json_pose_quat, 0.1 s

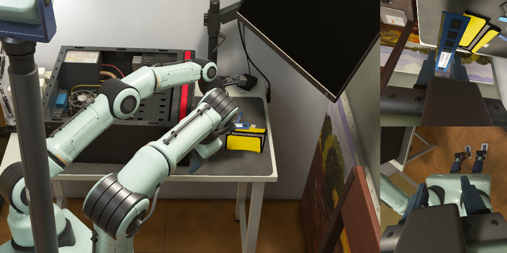R 242 -117 435, 1 41 -91, -1 -91 -41, 58. L 643 86 161, 29 -29 -91, 71 71 0, 29. Camera -447 -811 1411, 53 52 -67, 71 -71 1
{"right": {"position": [0.242, -0.117, 0.435], "rotation": [0.212, -0.977, 0.007, -0.006], "gripper": 0.058}, "left": {"position": [0.643, 0.086, 0.161], "rotation": [0.195, 0.373, 0.904, -0.078], "gripper": 0.029}}

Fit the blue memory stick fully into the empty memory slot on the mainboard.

{"right": {"position": [0.272, -0.052, 0.402], "rotation": [0.365, -0.931, 0.014, -0.017], "gripper": 0.050}, "left": {"position": [0.614, 0.111, 0.225], "rotation": [0.187, 0.419, 0.884, -0.091], "gripper": 0.001}}
